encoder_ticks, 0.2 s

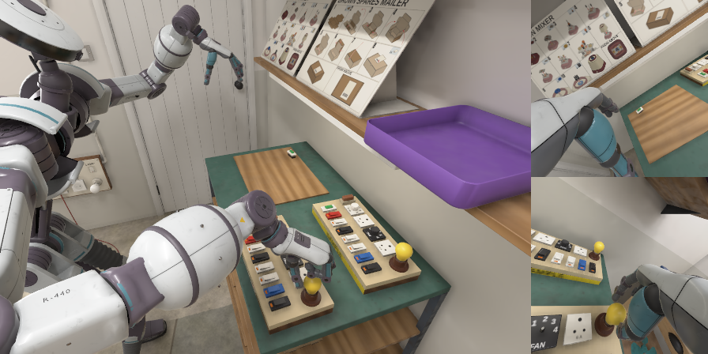R joints 109 82 -99 119 40 -67 81, 661 -498 123, 10 -6 -99, 86 -49 12, 23, tips 6 29 153, 39 87 155, 8 56 87. L joints 87 62 -28 123 70 -105 44, 610 330 412, 0 0 -100, -100 0 0, 119, tips 22 14 152, 30 -130 154, 6 -130 154. Torso joints 481. Base. Camera 431 -897 727, 23 80 -55, 96 -29 -2
3291,2981,925,3398,2498,1291,2965,23,6,29,153,39,87,155,8,56,87,3037,2748,1734,3450,2844,850,2547,119,22,14,152,30,-130,154,6,-130,154,481,0,0,2048

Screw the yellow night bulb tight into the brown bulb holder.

3291,2980,925,3398,2498,1291,2965,8,-1,40,153,45,77,154,8,56,86,3037,2748,1734,3450,2844,850,2547,119,22,14,152,30,-130,154,6,-130,154,481,0,0,2048
